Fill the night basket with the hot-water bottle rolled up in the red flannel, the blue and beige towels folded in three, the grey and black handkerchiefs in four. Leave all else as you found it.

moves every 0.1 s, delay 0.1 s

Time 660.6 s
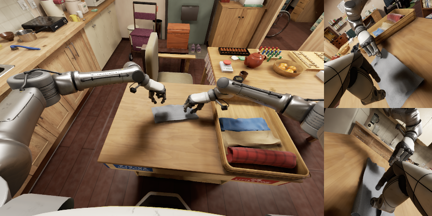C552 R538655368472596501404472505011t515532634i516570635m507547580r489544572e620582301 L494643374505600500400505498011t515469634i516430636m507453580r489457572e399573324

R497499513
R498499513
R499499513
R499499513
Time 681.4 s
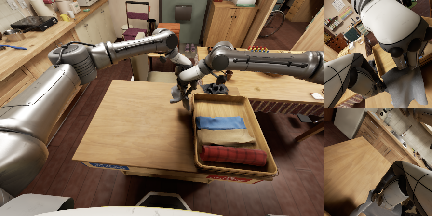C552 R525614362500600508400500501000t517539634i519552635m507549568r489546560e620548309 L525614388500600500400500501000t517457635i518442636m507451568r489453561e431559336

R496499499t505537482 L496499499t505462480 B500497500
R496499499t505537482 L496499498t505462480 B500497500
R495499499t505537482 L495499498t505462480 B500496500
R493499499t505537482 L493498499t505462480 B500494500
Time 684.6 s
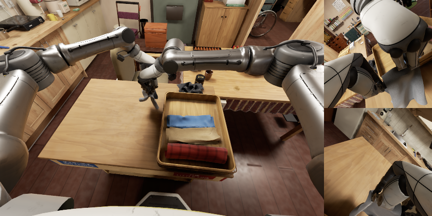C552 R481614365500600508400500501000t517539634i519552635m507549568r489546560e585551327 L481615390500600500400500501000t517457635i518442636m507451568r489453561e399559326

R486499500t505537482 L485499500t505462480 B500484500
R485499500t505537482e484500504 L485499500t505462480 B500484500
R485499500t505537482e484500504 L485499500t505462480 B500485500
R486499499t505537482e486501503 L486498500t505462480 B500486500
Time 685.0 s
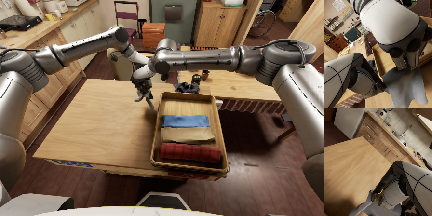C552 R474614365500600508400500501000t517539634i519552635m507549568r489546560e579551328 L473614391500600500400500501000t517457635i518442636m507451568r489453561e395559324

R487499499t505537482 L486499499t505462480 B500486500
R487497500t505537482 L488498500t505462480 B500487500
R488499499t505537482 L488499499t505462480 B500487500
R489499500t505537482 L489499499t505462480e498499498 B500488500
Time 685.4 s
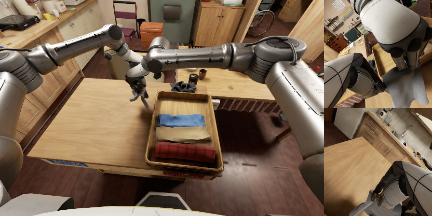C552 R468613366500600508400500501000t517539634i519552635m507549568r489546560e573550329 L468613391500600500400500501000t517457635i518442636m507451568r489453561e393558323

R490499499t505537482 L490499499t505462480e498498498 B500489501
R491499499t505537482 L490499500t505462480e499499499 B500490500
R491500499t505537482 L491499499t505462480 B500490500
R492499500t505537482 L492498500t505462480 B500491500
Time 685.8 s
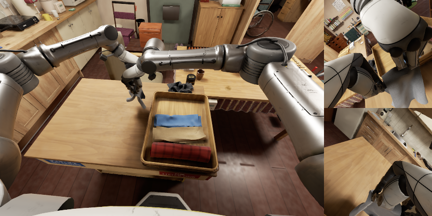C552 R464614366500600508400500501000t517539634i519552635m507549568r489546560e569551330 L463615391500600500400500501000t517457635i518442636m507451568r489453561e391558321

R493499499t505537482 L493499499t505462480 B500492500
R494499499t505537482 L494499499t505462480 B500493500
R494499499t505537482 L495499499t505462480 B500493500
R495499499t505537482 L496499499t505462480 B500494500
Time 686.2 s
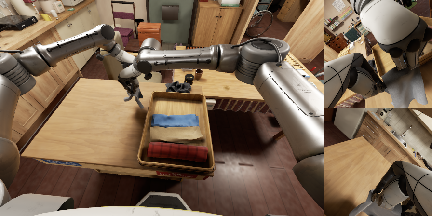C552 R460614366500600508400500501000t517539634i519552635m507549568r489546560e566552330 L460615391500600500400500501000t517457635i518442636m507451568r489453561e389558320

R497499498t505537482 L497499499t505462480 B500496500
R498499498t505537482 L497498499t505462480 B500497500
R498499499t505537482 Lt505462480 B500497500
Rt505537482 L499499499t505462480
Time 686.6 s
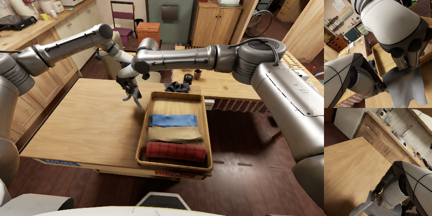C552 R459615366500600508400500501000t517539634i519552635m507549568r489546560e564552330 L458614391500600500400500501000t517457635i518442636m507451568r489453561e389558320

Rt505537482 Lt505462480
Rt505537482 Lt505462480
R500499498t505537482 Lt505462480
Rt505537482 Lt505462480
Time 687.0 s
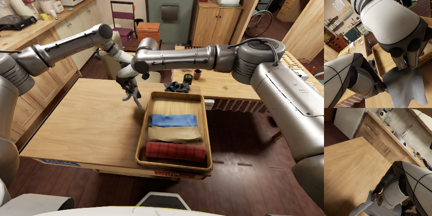C552 R459614366500600508400500501000t517539634i519552635m507549568r489546560e564552330 L458615392500600500400500501000t517457635i518442636m507451568r489453561e389558320

Rt505537482 Lt505462480
Rt505537482 Lt505462480
Rt505537482 Lt505462480
Rt505537482 Lt505462480
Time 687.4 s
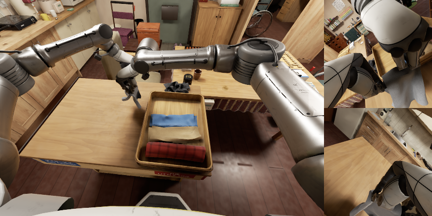C552 R458614366500600508400500501000t517539634i519552635m507549568r489546560e564552330 L458615392500600500400500501000t517457635i518442636m507451568r489453561e389558320

Rt505537482 Lt505462480
Rt505537482 Lt505462480
Rt505537482 Lt505462480
Rt505537482 Lt505462480
